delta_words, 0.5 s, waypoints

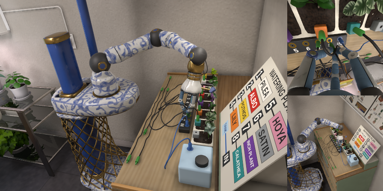R 141 558 802, -22 96 -18, -73 -28 -62, 5, tips 0 -15 147, 7 4 148, -7 5 148. Base. Camera 661, -6 50 87, 99 11 0

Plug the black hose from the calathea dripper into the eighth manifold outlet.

R right 0 close 5t500507497i491495495m509494495 B500500500
